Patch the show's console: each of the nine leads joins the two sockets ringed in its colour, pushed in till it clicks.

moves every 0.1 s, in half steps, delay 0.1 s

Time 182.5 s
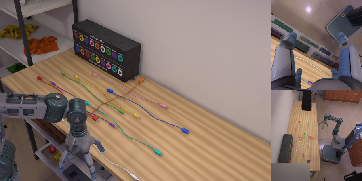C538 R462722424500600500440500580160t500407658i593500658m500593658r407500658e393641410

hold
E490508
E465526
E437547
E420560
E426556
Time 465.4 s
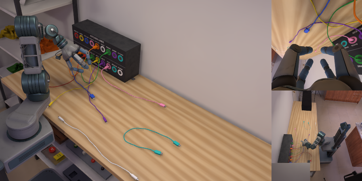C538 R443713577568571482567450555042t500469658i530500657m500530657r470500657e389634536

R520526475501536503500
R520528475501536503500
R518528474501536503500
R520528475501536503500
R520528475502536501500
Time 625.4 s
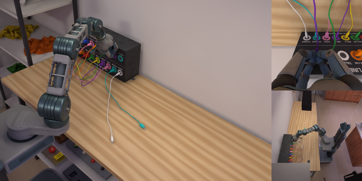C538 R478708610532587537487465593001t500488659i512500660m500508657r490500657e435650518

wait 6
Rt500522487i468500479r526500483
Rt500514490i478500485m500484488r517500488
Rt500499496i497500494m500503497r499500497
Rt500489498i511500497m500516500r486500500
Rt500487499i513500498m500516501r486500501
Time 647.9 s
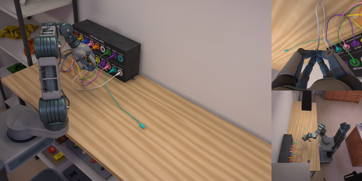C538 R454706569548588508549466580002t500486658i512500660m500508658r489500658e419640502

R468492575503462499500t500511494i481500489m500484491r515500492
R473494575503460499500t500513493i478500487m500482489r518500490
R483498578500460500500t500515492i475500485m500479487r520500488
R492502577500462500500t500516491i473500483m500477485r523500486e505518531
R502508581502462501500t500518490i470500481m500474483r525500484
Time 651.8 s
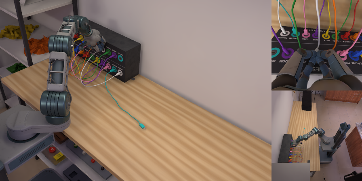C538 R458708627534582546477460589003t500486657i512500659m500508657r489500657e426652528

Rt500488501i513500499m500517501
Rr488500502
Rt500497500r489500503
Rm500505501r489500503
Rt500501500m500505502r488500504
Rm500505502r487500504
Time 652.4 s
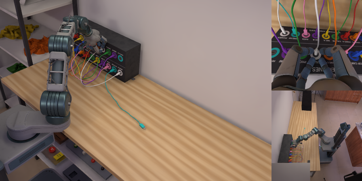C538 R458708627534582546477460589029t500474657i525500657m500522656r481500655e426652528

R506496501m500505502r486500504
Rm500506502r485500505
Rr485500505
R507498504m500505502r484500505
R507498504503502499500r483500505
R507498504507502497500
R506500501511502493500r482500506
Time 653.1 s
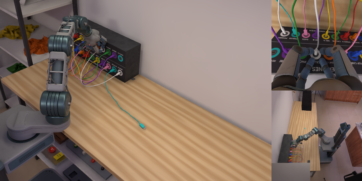C538 R457708627534582546477460589031t500475658i526500657m500525657r478500656e426652528

R506502501516504489500r482500506
R505502499520506486500r482500506
R507504497523508481500r482500505
R505506496526508481500
R504508498526508481500r483500504
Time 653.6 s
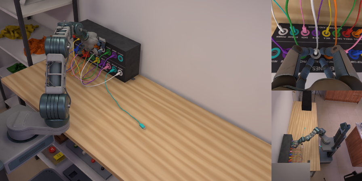C538 R457708627544570556475450583033t500475658i526500657m500527658r475500658e423652522

R504506498522506483500m500499500r485500504
R503504499515504488500m500498499
R503502499510504492500m500497499r489500503
R504502500r491500502
Rr493500502
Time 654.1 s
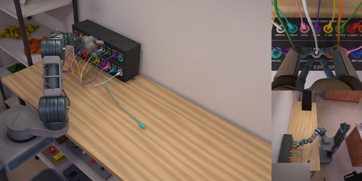C538 R457709626554555564472441575033t500475658i526500657m500527658r469500659e418653519

Rr494500502
Rr496500502
Rr497500501
Rr498500501
Rr499500500
R507502500r499500500
Rt500508500i492500500m500491500r511500499
Rt500512500i489500500m500487500r515500499
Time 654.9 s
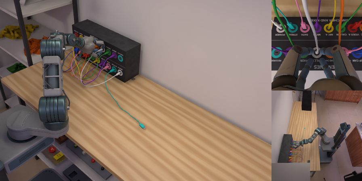C538 R458709626556553564472440575031t500475658i525500657m500525658r471500659e418653519

Rt500512500i489500501m500488500r515500499
Rt500502497i495500496m500495496r507500495
Rt500511491i479500486m500483487r518500487
Rt500521484i466500474m500472477r528500477
Rt500525483i461500470m500469474r531500475
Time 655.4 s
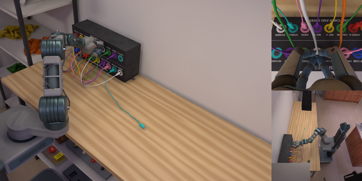C538 R458710626556553564472440575006t500484656i518500656m500509653r490500653e419653519

Rm500472476r528500477
Rt500522485i463500472m500473478
Rt500517490i470500479m500480485r521500485
Rt500512493i477500485m500487491r514500491
R501500498t500508496i483500490m500493495r507500495
Rt500510495i480500488m500489493r511500493
Rt500511494i478500487m500488492r513500492
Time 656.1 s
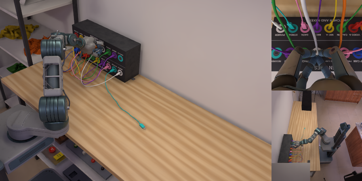C538 R458709626555553564472440575006t500484655i518500656m500509652r490500652e419653519

R499502497r513500492
hold
Rt500513493i475500485m500485490r516500490
R500500500t500516491i471500481m500481487r519500487
R502500501t500519489i467500477m500477483r523500483
R503500502502500497500t500519488i467500476m500477482r524500482
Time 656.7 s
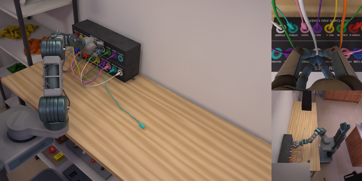C538 R458710626556553564472440575005t500484655i518500656m500508651r490500652e419654519

R506500506505500496500t500516491i471500481m500481487r519500487
R509502508505500496500t500512493i476500485m500486490r515500490
R512502512505500496500t500515491i472500481m500482487r519500487e501514503
R513500513505500496500t500518489i468500477m500478483r523500483
R513500513505500496500t500521487i464500473m500474479r526500479
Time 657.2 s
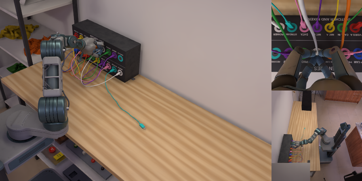C538 R459710627557550565469439573005t500484654i518500655m500508651r491500652e418655520

R514500511507502497500t500522486i462500471m500472477r528500477
R518500513508502495500
R518500516t500523485i463500472
R519500519505500496500
hold
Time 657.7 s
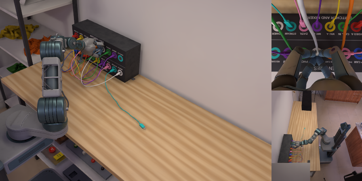C538 R459710628558547567468438572004t500485654i517500655m500507651r491500651e418656520

R522500518507500497500
hold
hold
R516500512503502499500
R510500506
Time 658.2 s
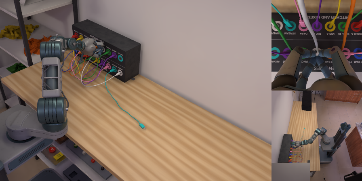C538 R459710628558546567467437571003t500485654i518500655m500507651r491500651e418657520

R506500501501500498500
R502502497500500500500
R502502497500500500500
R500500496
hold
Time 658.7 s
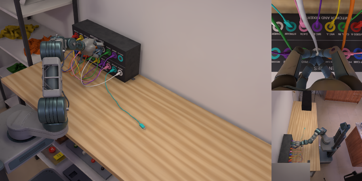C538 R459710627558546567467437571003t500485654i518500655m500507651r491500651e418656519

R499500497
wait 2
Rt500520488i466500476m500476481r525500481
R501500498t500509496i481500489m500491494r510500494
R502500501t500494502i501500500m500511504r491500504
Rt500490503i508500502m500518506r484500506
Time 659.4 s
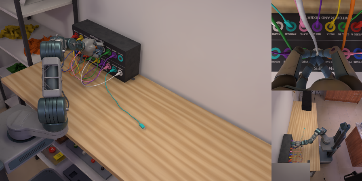C538 R459710627558546568467437571005t500484654i518500655m500508651r490500652e418656519

Rt500489503i508500502r485500505
Rt500492502i508500502
Rt500498501i503500501
Rm500505501r495500501
Ri499500500m500505502r494500502
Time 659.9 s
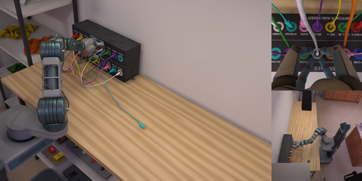C538 R459711627558546567467438571031t500473658i527500658m500524656r477500656e418656519

Rm500505502r494500502
R502498501m500505503r494500503
R499494497m500506503r494500503
R494490491m500506502r493500502
R484486483495500504500
R476484474489500510500m500500499r499500500
R474482463483502516500m500497499r503500499
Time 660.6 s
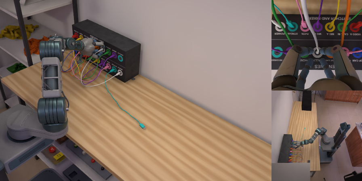C538 R457709625558547567468438572037t500474658i526500658m500529659r470500659e417654517

R477484449480506518500r504500499
R494486433481514516500
R513486417484522514500
R531488407489528510500
R540490405493532507500e501488461
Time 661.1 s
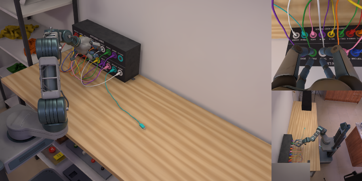C538 R454705609555564553483446582034t500474658i526500658m500527658r473500658e417646508

R544490405494534506500
R545490403495536504500t500499500i501500500m500501500r499500500
R548490403497536505500
R547492404497534505500
R550496404497536505500
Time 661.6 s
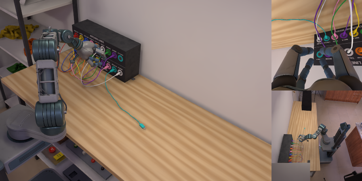C538 R464703585564569535509449586035t500473658i527500658m500527658r473500658e418642498

R553502410498538503500
R555508418498538503500
R556516424498538503500e508508498
R556520431499538502500e509514508
R556524436500538500500
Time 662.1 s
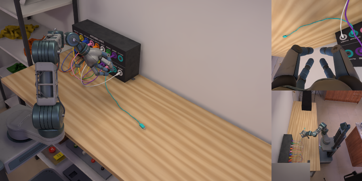C538 R478704559568572510541451577036t500473658i527500658m500527658r472500658e420641492

R557528441500538500500
R559528442499538502500
R557528441499538502500
R556528443500538500500
R556528443500538500500
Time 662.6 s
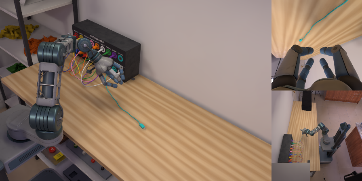C538 R493711542567573486565452558036t500473658i527500658m500527658r472500658e426645496

R556528443500538500500
R556528443500536500500
R556528443500536500500e542534523
R557528441500536500500e548536525
R557530441500538500500
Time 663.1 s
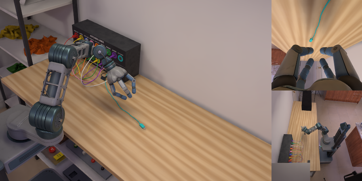C538 R508719525557573464582452532036t500473658i527500658m500527658r472500658e436651502

R556530443500536500500e553514521
R555530445500534500500e554508519
R546534451500530500500e549516516
R537536459500522500500e542524512
R523530474500512500500e526518504
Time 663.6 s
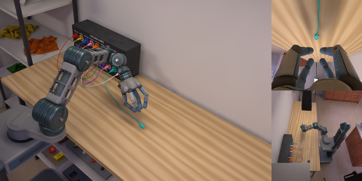C538 R521726511544574448588452506036t500473658i527500658m500527658r472500658e450656507

R510524487
R502514497
R501504498
hold
hold
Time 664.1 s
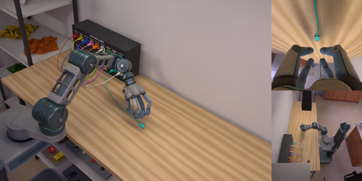C538 R525733506539574445588453499036t500473658i527500658m500527658r472500658e454659507

hold
R500508500496500495500
R500520500493502493500
R502532501487502490500
R503540499482502487500
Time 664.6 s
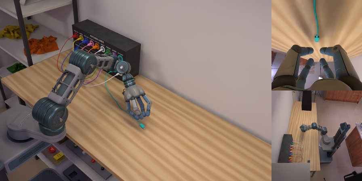C538 R525735506541570442586450500036t500473658i527500658m500527658r472500658e454661509

R502548497485502491500
R501552498490502494500
R501540498
R499524502
R499510502
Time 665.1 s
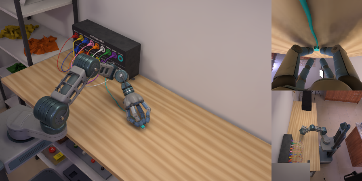C538 R526747505545561435583444504036t500473658i527500658m500527658r472500658e456671517

hold
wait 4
R500504500
Rt500506500i495500500m500493500r507500500
Rt500512500i489500500m500487500r513500500
R503504499i489500500
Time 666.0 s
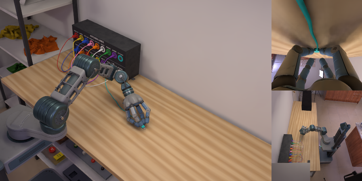C538 R526748505545562435583444504029t500477658i524500657m500524658r476500658e456672517

Rt500501498i498500498m500498498r502500498
Rt500502496i496500496m500500497r500500497
R501504498
hold
hold
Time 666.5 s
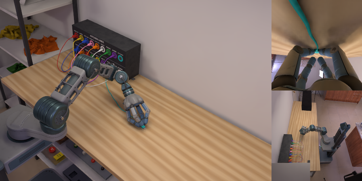C538 R526748505545562435583444504020t500478657i522500657m500517655r483500655e456672517

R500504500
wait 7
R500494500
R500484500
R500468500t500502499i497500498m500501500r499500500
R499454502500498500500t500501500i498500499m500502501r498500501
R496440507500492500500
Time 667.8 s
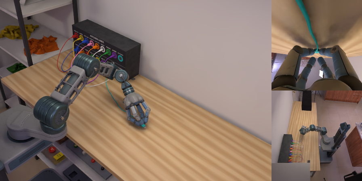C538 R526745505545562435583445505021t500478657i523500657m500517655r482500655e456670517

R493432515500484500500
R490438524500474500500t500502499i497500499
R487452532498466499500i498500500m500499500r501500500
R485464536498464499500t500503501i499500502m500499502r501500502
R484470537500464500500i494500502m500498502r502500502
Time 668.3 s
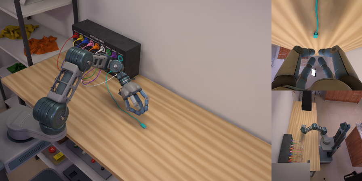C538 R524729510556562445581444520021t500479656i520500656m500519656r481500656e448658511

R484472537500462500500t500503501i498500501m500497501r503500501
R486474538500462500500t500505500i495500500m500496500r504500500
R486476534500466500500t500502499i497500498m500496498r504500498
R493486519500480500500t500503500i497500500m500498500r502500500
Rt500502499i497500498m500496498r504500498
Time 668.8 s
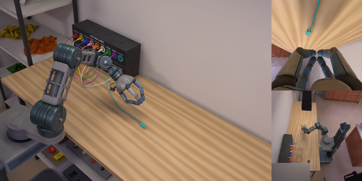C538 R521722521571561466569444546011t500484657i516500657m500515657r485500657e439649501

Rt500504498i494500497m500494497r506500497
R501502498500502500500t500488501i513500501m500513501r487500501
R505506491501508503500t500486501m500515502r485500502
R511514486503514507500
R520522479505520508500
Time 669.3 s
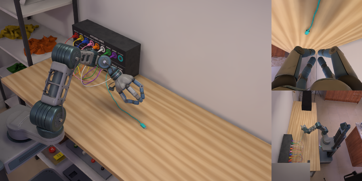C538 R521722521572561467569444547018t500480657i518500656m500518657r482500657e439649501

R524526472506526509500
R527530467507530511500
R525530466507532511500
R523528470508528510500
R519522477507522507500
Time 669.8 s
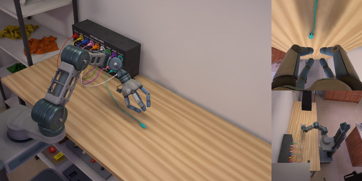C538 R527729513556570455583450524035t500473657i527500658m500527658r473500658e448654505

R513516482504514505500
R506510490503508502500
R502504497502504501500
R501500498
hold
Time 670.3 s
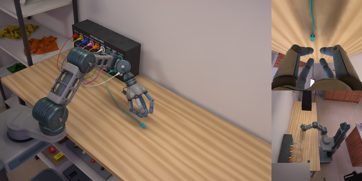C538 R529733509547574451587452511035t500473657i527500658m500527658r473500658e453656505

hold
hold
R498508496497504498500
R495518492493508493500
R494528491488512488500
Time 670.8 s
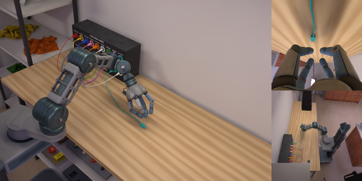C538 R529734508547572449587451511035t500473657i527500658m500527658r473500658e453657506

R490536489485514486500
R492546490486512489500
R494552491489510491500
R496542495
R498528499
